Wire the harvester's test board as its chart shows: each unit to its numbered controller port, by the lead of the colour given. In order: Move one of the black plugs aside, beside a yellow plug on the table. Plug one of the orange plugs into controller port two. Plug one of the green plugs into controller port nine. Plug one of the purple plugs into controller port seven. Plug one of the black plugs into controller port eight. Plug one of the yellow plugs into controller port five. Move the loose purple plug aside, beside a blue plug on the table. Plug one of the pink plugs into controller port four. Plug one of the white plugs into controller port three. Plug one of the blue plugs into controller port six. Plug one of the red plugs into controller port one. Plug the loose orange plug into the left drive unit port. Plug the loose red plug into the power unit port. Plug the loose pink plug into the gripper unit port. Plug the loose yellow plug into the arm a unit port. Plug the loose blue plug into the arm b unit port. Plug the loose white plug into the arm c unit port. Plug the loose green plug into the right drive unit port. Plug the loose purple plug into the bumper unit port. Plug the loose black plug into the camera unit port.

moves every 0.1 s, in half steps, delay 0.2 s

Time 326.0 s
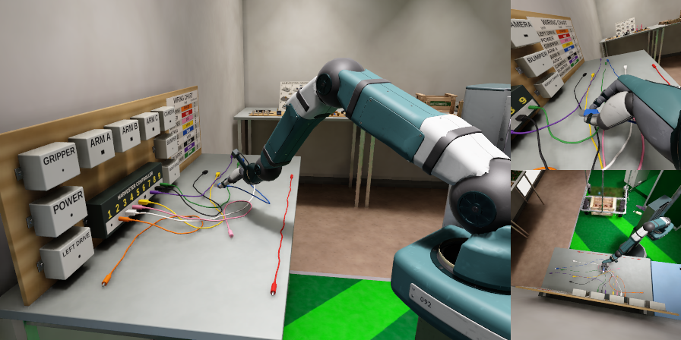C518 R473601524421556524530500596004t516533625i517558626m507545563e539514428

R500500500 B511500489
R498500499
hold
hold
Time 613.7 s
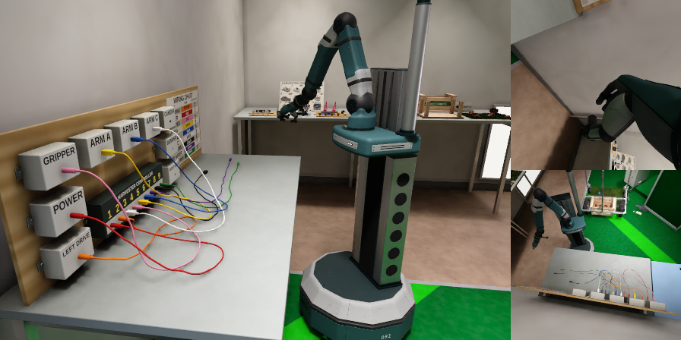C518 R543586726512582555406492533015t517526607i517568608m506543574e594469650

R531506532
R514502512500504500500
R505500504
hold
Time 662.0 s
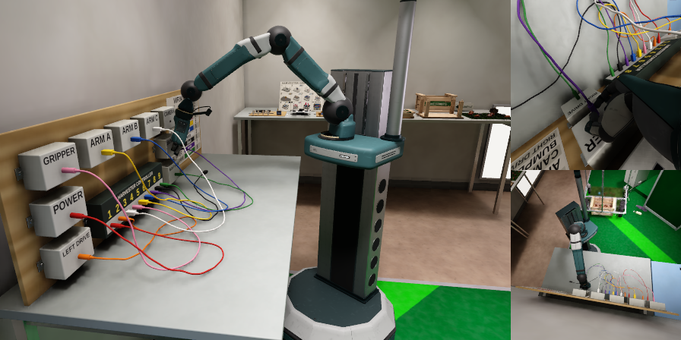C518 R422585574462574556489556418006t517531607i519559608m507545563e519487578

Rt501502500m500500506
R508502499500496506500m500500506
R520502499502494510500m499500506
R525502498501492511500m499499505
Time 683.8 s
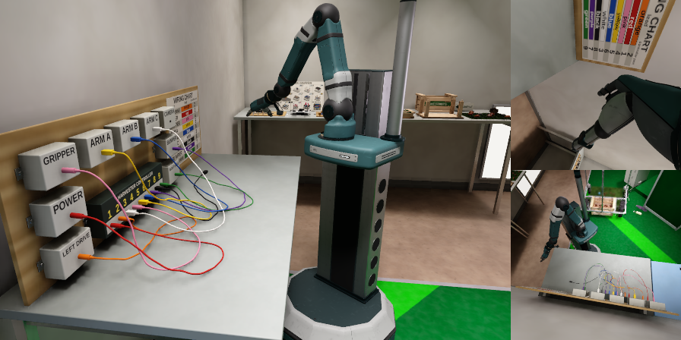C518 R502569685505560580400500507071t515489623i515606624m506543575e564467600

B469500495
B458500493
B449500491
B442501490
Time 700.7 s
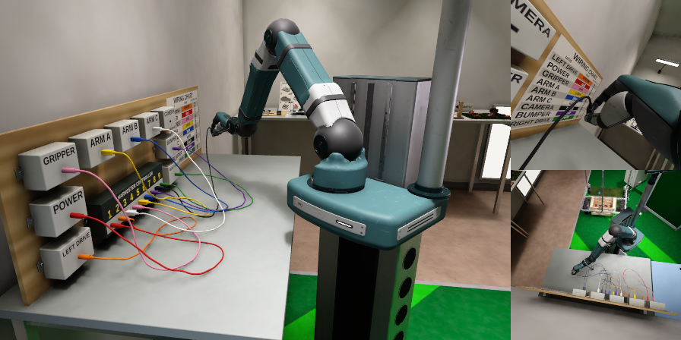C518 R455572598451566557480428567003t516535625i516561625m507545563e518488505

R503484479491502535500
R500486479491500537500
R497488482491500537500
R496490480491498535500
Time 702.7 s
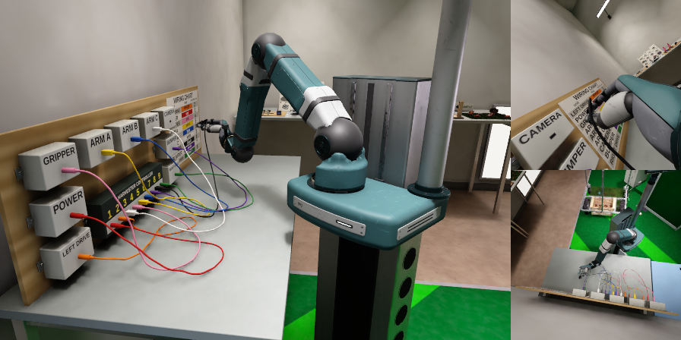C518 R446561578405487529531474592002t515535624i516561626m507545563e508497508

R487494481488484532500
R483496483488484532500
R468496488489482528500
R450496494490482523500
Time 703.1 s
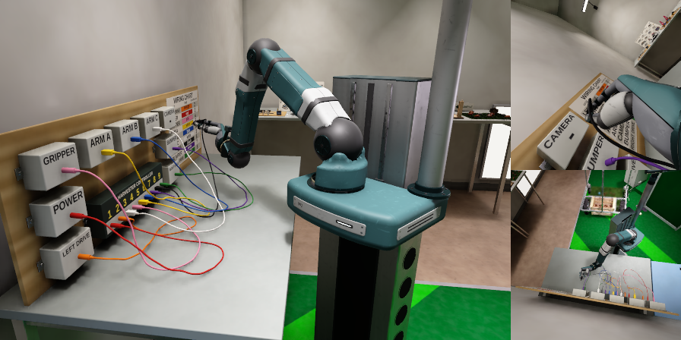C518 R444559573409464520524492597002t515535624i516561626m507545563e504502509

R441498501495486515500
R444500507498490506500
R466500505
hold
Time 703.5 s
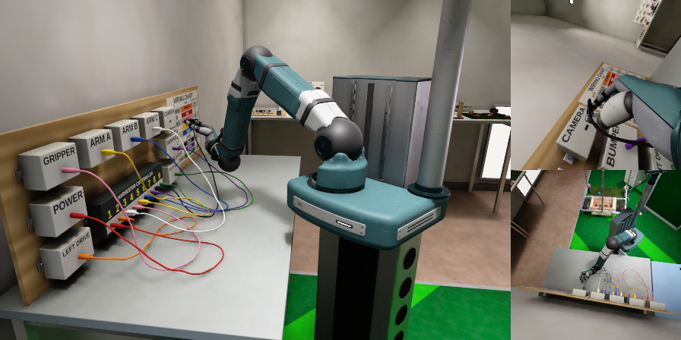C518 R433558572413452511513500599002t515535624i516561626m507545563e499507509

R500498500
hold
hold
R500500500
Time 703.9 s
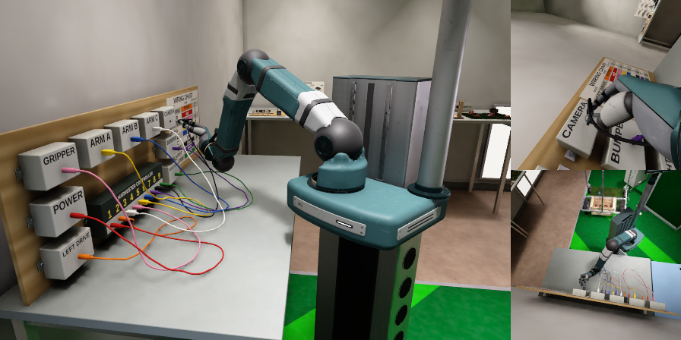C518 R430558573413451511512500599002t515535624i516561626m507545563e498507508

hold
hold
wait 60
R487500499500498500500
R477500499
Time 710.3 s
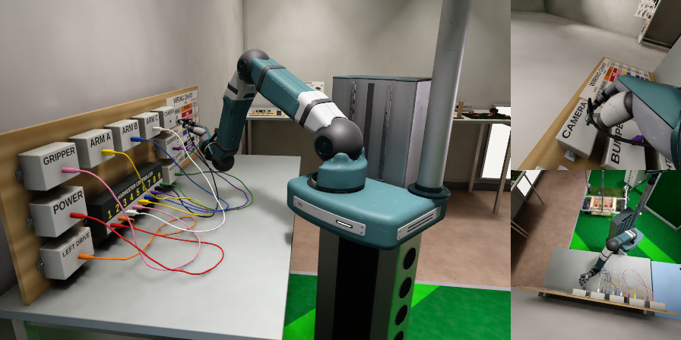C518 R430558573413452511512500599002t515535624i516561626m507545563e498507508

R477500499500498500500
R486500501
R493500502
hold
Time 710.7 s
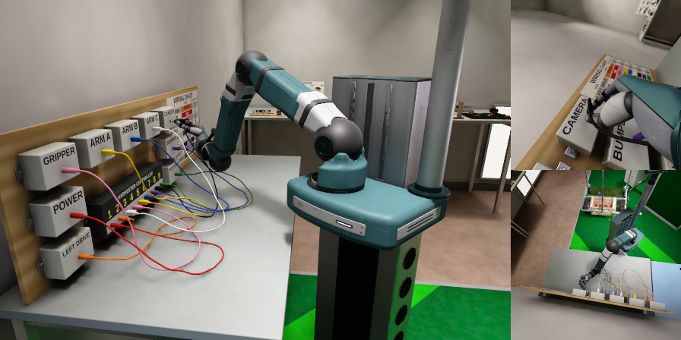C518 R427558573413452509511500599002t515535624i516561626m507545563e497508508

hold
R500500500500500500500
hold
hold
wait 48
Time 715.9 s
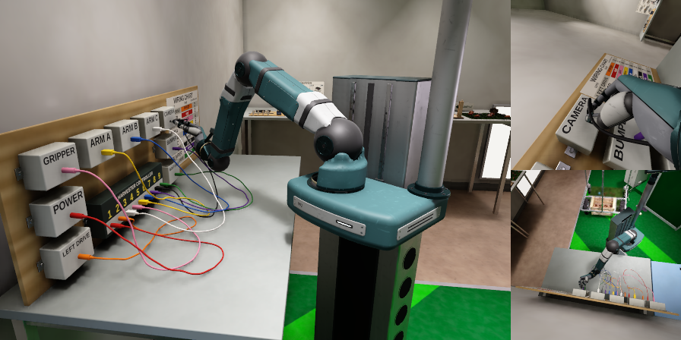C518 R426558573413452509510500599002t515535624i516561626m507545563e497509508

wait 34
R498500499t502516495i502484495
R497502497
R496502499
R494500500t502517494i502483494
hold
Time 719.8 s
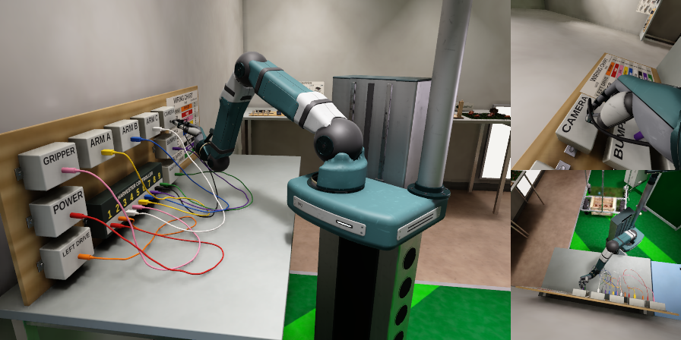C518 R425558573413452509510500599002t514535625i516561626m507545563e496509508

R497500503
R496500505
R498500506
R498498506
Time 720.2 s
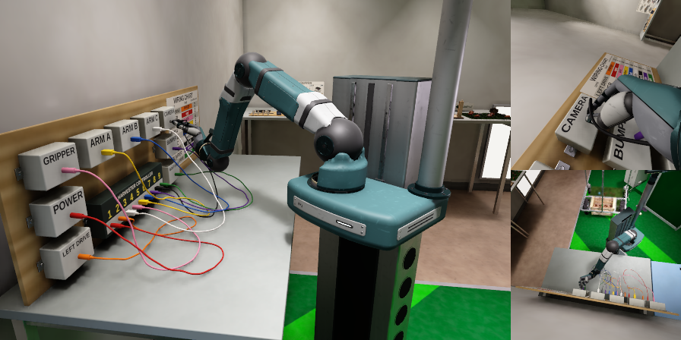C518 R425558573413452509510500600002t514535624i515560626m507545563e496510508

R498498506
R497498503
R499496502
R497496500
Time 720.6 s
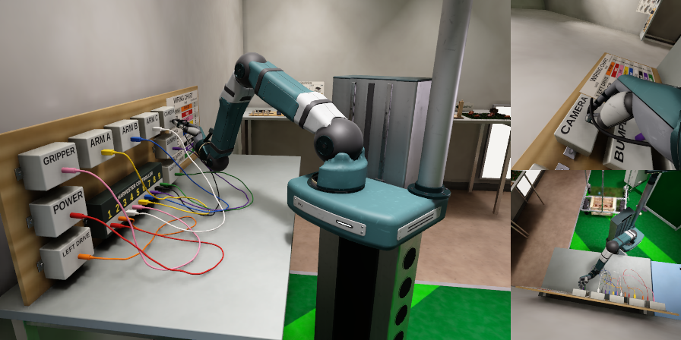C518 R425558574413452509510500599002t515535625i515560626m507545563e496510508

R497496500
R496498499
hold
R494500500
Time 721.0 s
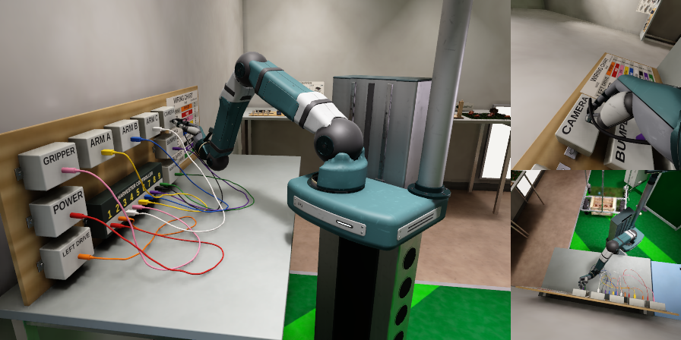C518 R425557573413452509510500599002t515535624i515560626m507545563e496509508

R494502500
hold
hold
hold
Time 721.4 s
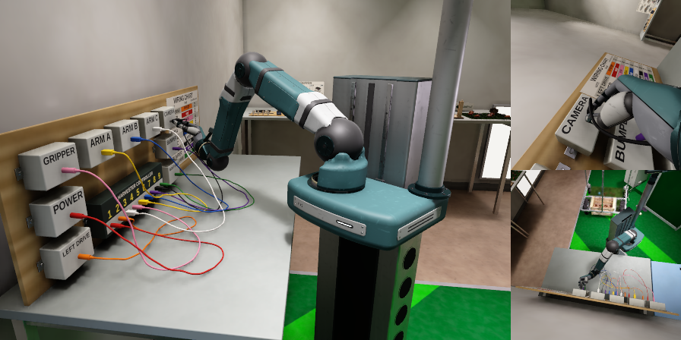C518 R424558573413452509510500600002t515535624i515561626m507545563e496510508

R493500499500498503500
R493502499499496507500
R493504499501496508500
R494504498501496508500
R493500499501496508500
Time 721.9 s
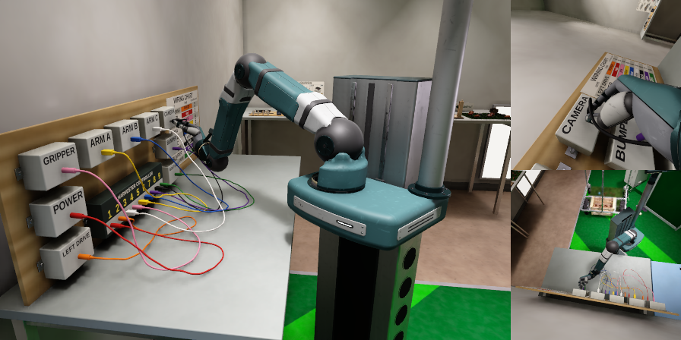C518 R424558573414449508509500600002t515536624i515561626m507545563e496511508

R494498500500498506500
R494500500500498503500
R495502503500498503500
R494502500
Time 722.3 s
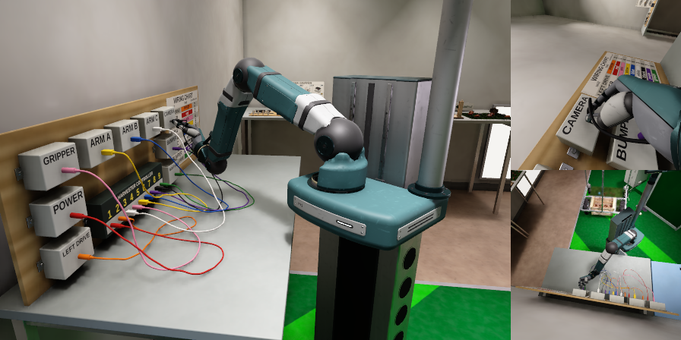C518 R424558574417445506507500600002t515535624i515561626m507545563e495514509

R493502499
hold
R493498499
R491498498
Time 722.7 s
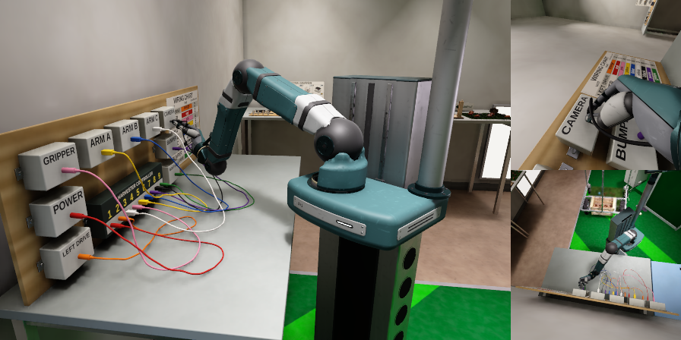C518 R424559574418444506507500600002t515535624i515561626m507545563e494514510

R491498498
hold
hold
R493498496
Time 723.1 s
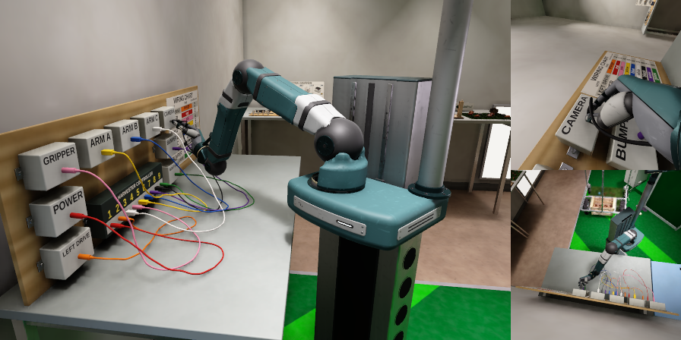C518 R424559574418444506506500600002t515536624i515561626m507545563e494514510

R491498495
hold
R490496496
hold
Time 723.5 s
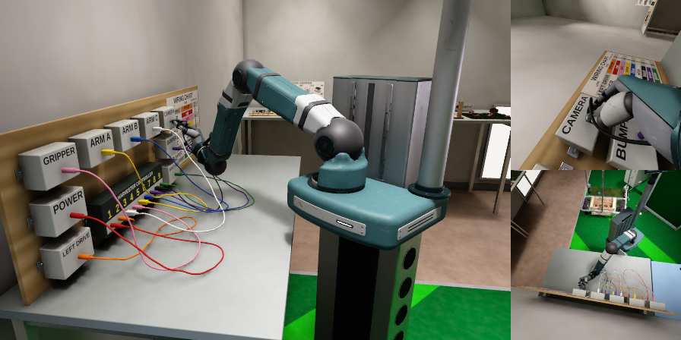C518 R424559574418444505506500600002t515536624i515561626m507545563e494514510

R490498496
R488498495
R488496495500498500500
R487496494
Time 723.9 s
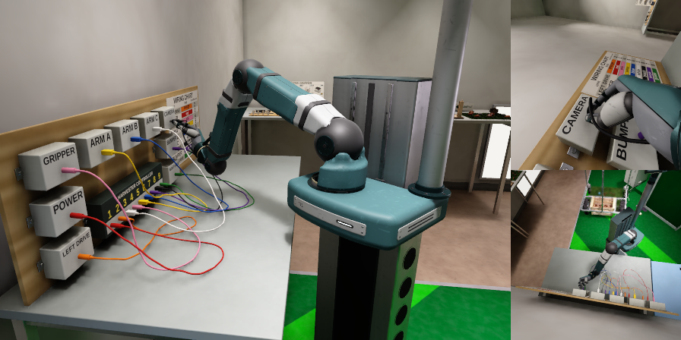C518 R424558574418444505506500600002t515536624i515561626m507545563e494514509

R487498494
R488500495
R488500495
hold
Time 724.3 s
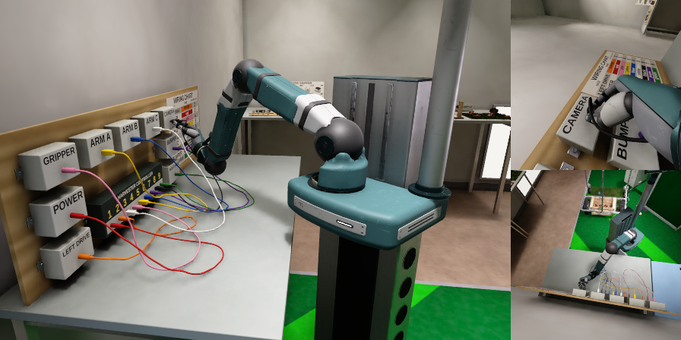C518 R424558573418444505506501600002t515536624i515561626m507545563e494514509

R488496495
hold
hold
hold
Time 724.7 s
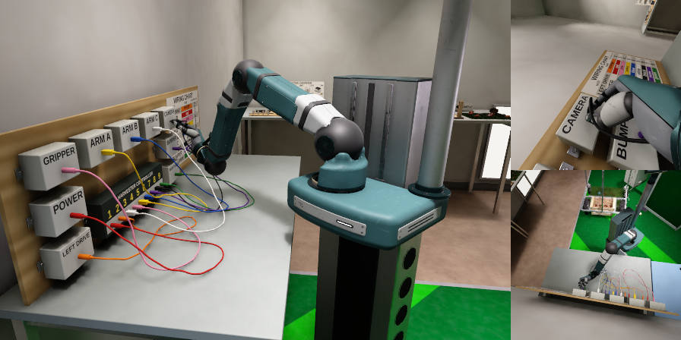C518 R424558573418444505506501600002t515536624i515561626m507545563e494514509

R485498495t502517494i503482493
R485498495t502518494i503481493
R485498495
R485498495
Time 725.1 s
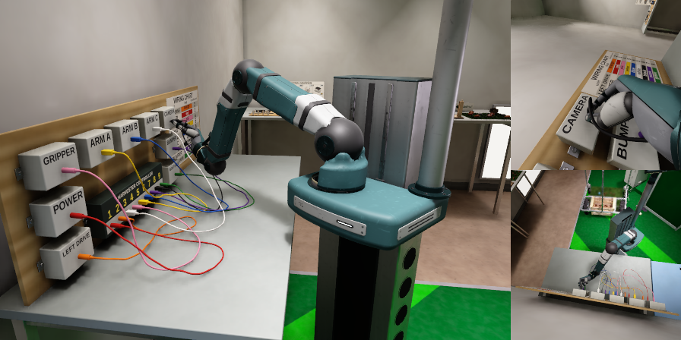C518 R423558573418444505506500600002t515536624i515561626m507545563e494514509

R485496495
R485496493
hold
R485498493
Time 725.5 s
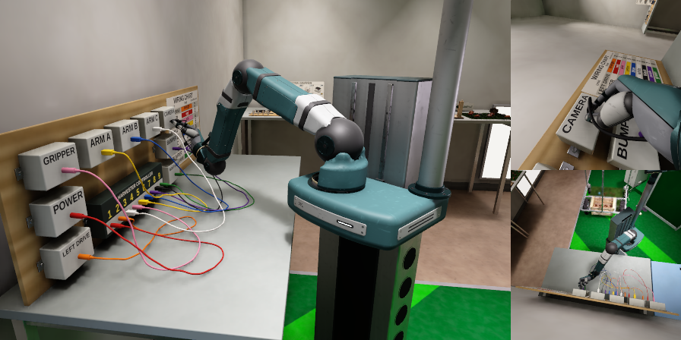C518 R423558573418444505506500600001t516536624i515561625m507545563e494514509

R485500495
hold
hold
R485498495500498500500
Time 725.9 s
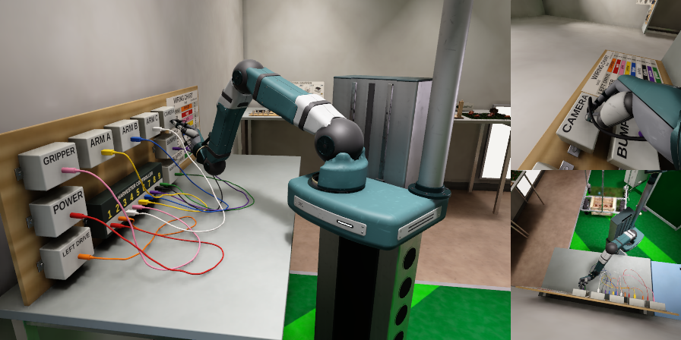C518 R423559573418444505506500600001t516537624i515562626m507545563e494515509

hold
R485496495
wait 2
R483498496
hold
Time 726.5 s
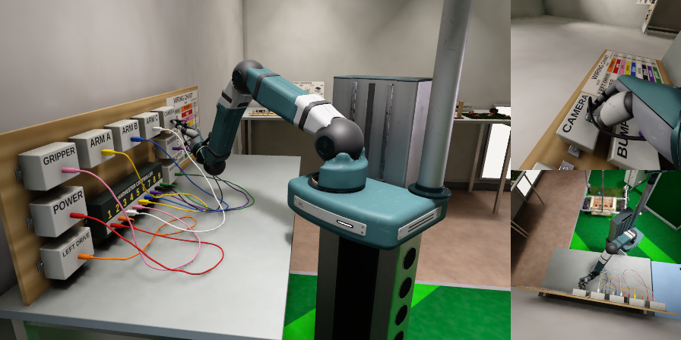C518 R423558573418443505506500600001t516537624i515562626m507545563e494515509

R483498496
R483498498
R481498497
hold
R485496495
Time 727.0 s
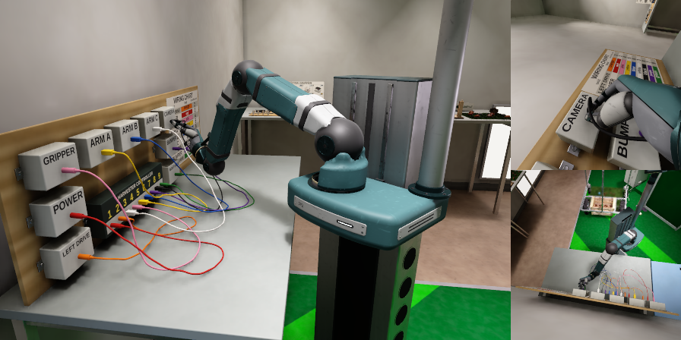C518 R422559573418443505505500600001t516537624i515562626m507545563e494515509

R485498495
hold
R484500497
R484498497
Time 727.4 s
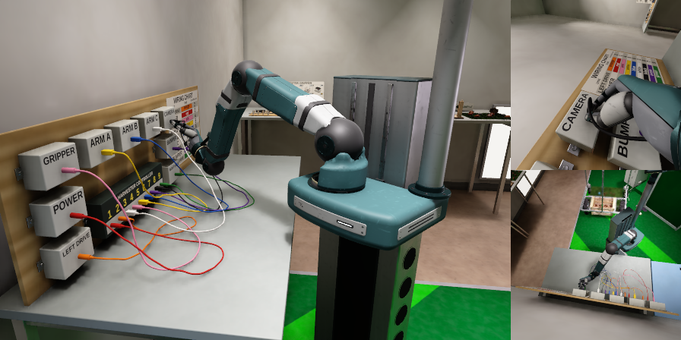C518 R422559573418443505505500600001t516537624i515562626m507545563e493515509

hold
hold
R483498496
R481498497500498500500
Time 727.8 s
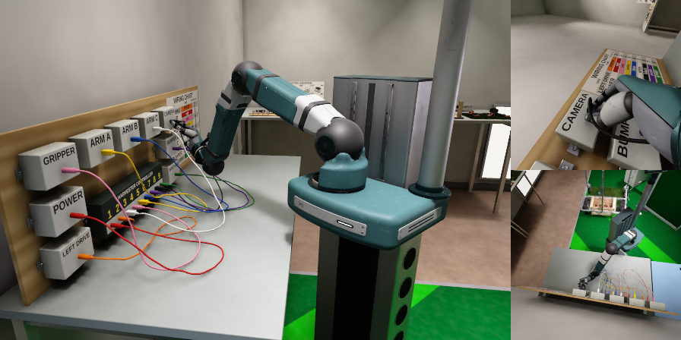C518 R422559573418443505505500600002t516536624i515561626m507545563e493515509

hold
hold
hold
R493498499
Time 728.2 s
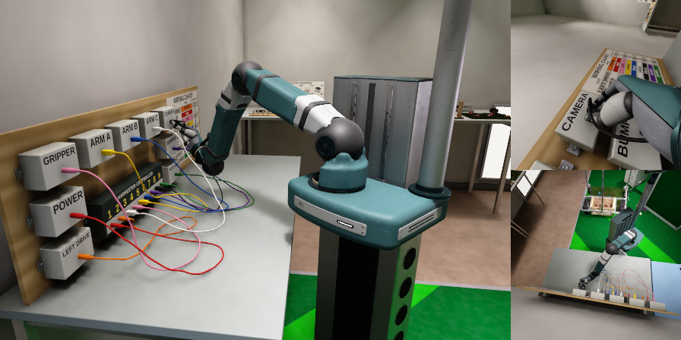C518 R422559573418443504505500600002t517536624i515561625m507545563e493516509

R502498501500500500500
R504498501
R506498500500500500500
hold
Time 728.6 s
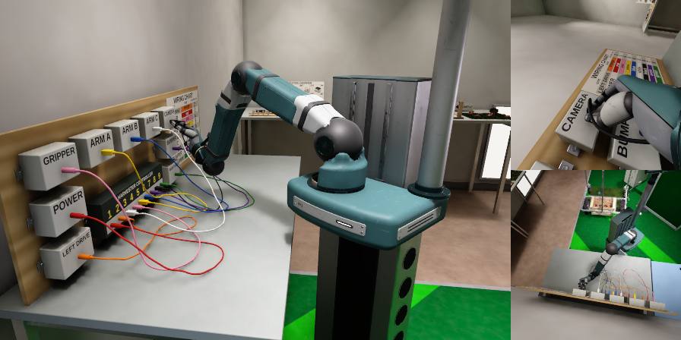C518 R422559573418443505505500600002t516536625i515561626m507545563e494515509

R503498500500500500500
hold
hold
Ri503482494
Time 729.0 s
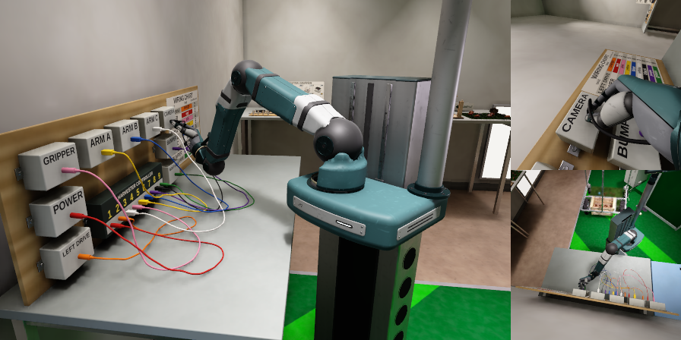C518 R422558573418443505506501600002t515536625i515561626m507545563e494515509

R500500500t501511496i502488496m500500502
Rt501499499i501499499m500500504
R500500500t500490500i500507500m500499510
Rt500489500i499509500
Rt500489500i499509500
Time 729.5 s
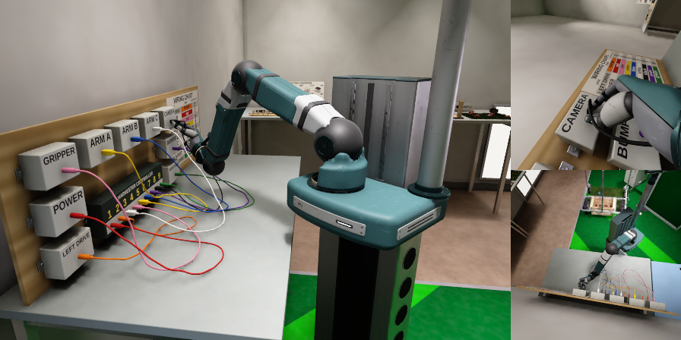C518 R422559574418443505506500600004t515534625i516561625m507544566e494515509

R506502500i500504500
R513508498500502500500m499500501
R524514497i500499500
R534520498500504500500
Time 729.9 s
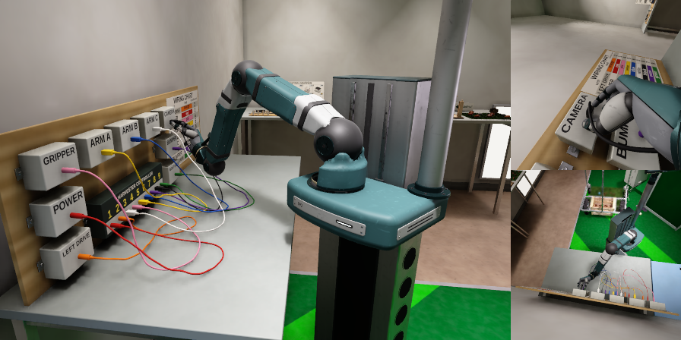C518 R423559574418443505506500600019t515523624i515570625m507544573e494515509

R547522501500506500500m500500501
R556522506500508500500t500500499
R560514513500510500500t500501500
R561506518500510500500t500502500
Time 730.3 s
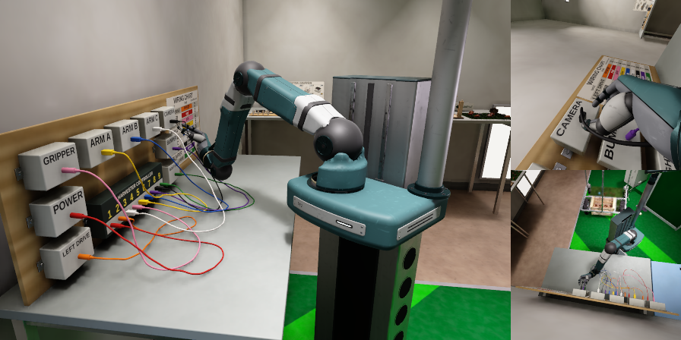C518 R431563573418444508510501600020t515522624i515570625m506543574e495515511

R561498521500510500500
R560494523502510501500
R554494523502510501500t500501500
R548496521500508500500
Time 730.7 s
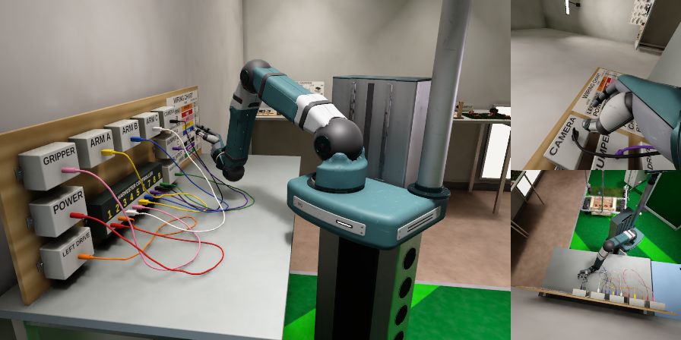C518 R444564577419444515517501599018t515524624i515570625m506543574e500514515

R529498512500506500500
hold
R502500501
hold
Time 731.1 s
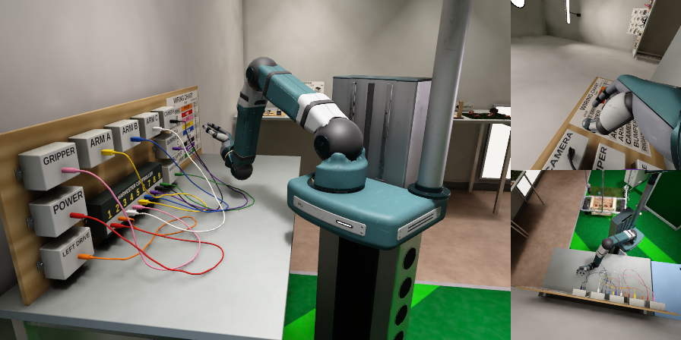C518 R452563581420444519522500597017t515524624i515570625m506543574e504513517

R504498501t500494500i500506500
R516492509500504500500t500490500i500510500
R532484518500506500500
R549474526500510500500
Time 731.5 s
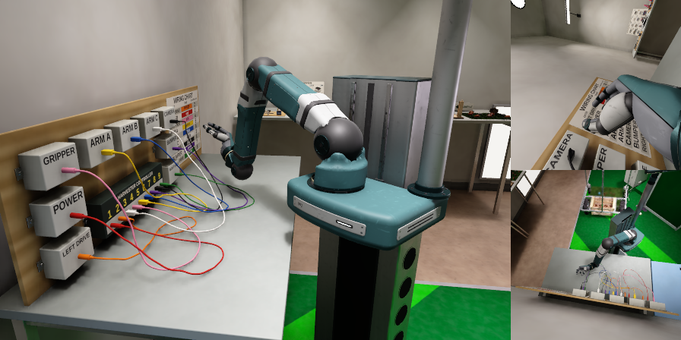C518 R453563581420444519523500597021t515522624i515572625m506543574e505513517

R559464533500512500500
R561456534500514500500
R559452533500512500500
R547458528500510500500
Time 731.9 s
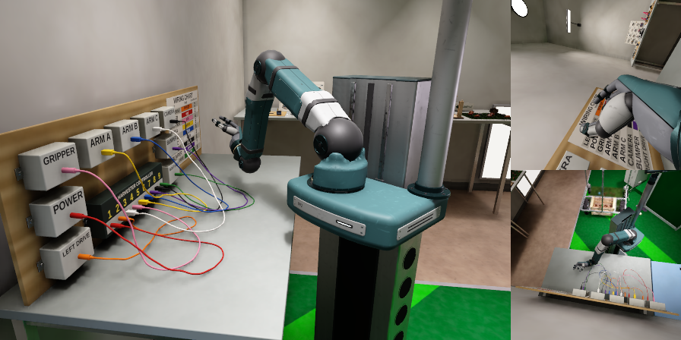C518 R464557587421444525530500595032t515514624i515579625m506543574e510508518

R537466521500508500500
R521480513
hold
hold
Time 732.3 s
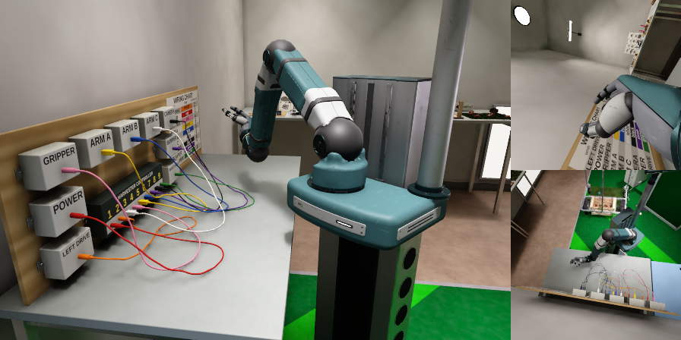C518 R473549593423444531537500593032t515514624i515579625m506543574e517501516

hold
hold
hold
hold
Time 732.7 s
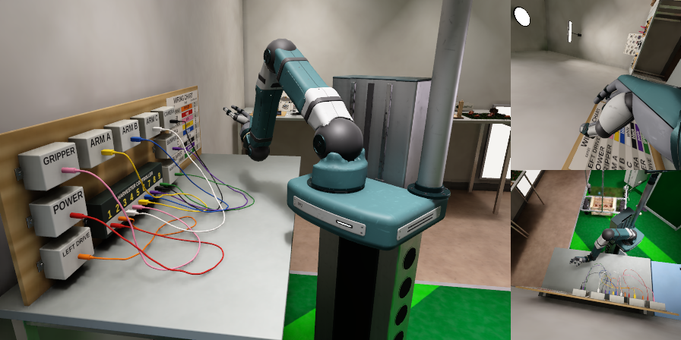C518 R473549593423444531537500593032t515514624i515579625m506543574e518500516

hold
hold
hold
hold
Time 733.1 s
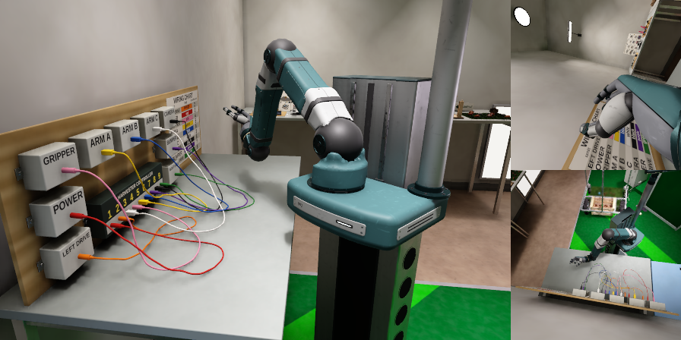C518 R473549593423444531537500593032t515514624i515579625m506543574e518501516

done
